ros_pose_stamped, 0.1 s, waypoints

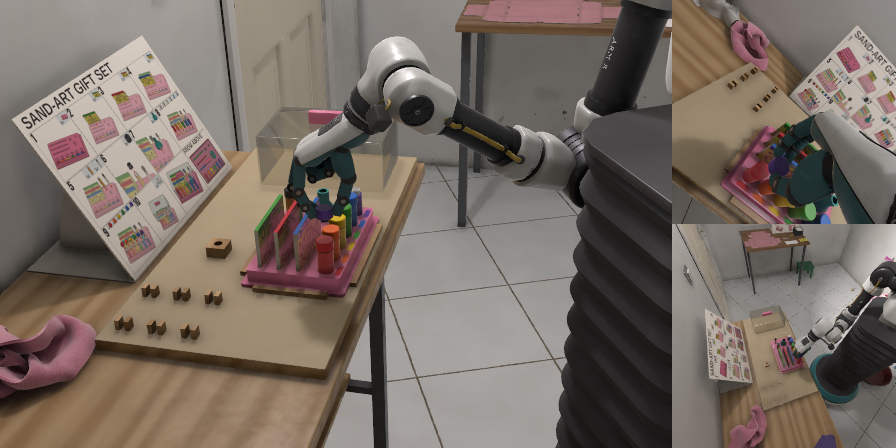R 434 -289 985, 1 0 -100, 93 -37 1, 19, tips 15 29 124, 24 63 125, 6 63 125, -10 41 57, -22 41 51. Base. Camera 664 750 1541, -20 -85 -48, -97 26 -5
pose: {position: {x: 0.4336, y: -0.2889, z: 0.9854}, orientation: {x: 0.827, y: 0.563, z: 0.005, w: 0.004}}
gripper: {position: 0.0189}
thumb: {thumb_x: 0.0146, thumb_y: 0.0293, thumb_z: 0.1239}
index: {index_x: 0.0236, index_y: 0.0629, index_z: 0.1251}
middle: {middle_x: 0.0057, middle_y: 0.0635, middle_z: 0.1252}
ring: {ring_x: -0.0096, ring_y: 0.0413, ring_z: 0.0570}
little: {little_x: -0.0217, little_y: 0.0413, little_z: 0.0512}
base: {forward: 0.0000, left: 0.0000, turn_left: 0.000}

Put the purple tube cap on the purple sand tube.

pose: {position: {x: 0.4085, y: -0.3444, z: 0.9954}, orientation: {x: 0.887, y: 0.461, z: 0.003, w: 0.007}}
gripper: {position: 0.0049}
thumb: {thumb_x: 0.0153, thumb_y: 0.0413, thumb_z: 0.1209}
index: {index_x: 0.0226, index_y: 0.0566, index_z: 0.1233}
middle: {middle_x: 0.0056, middle_y: 0.0580, middle_z: 0.1233}
ring: {ring_x: -0.0106, ring_y: 0.0422, ring_z: 0.0560}
little: {little_x: -0.0214, little_y: 0.0414, little_z: 0.0507}
base: {forward: 0.0002, left: 0.0003, turn_left: 0.000}
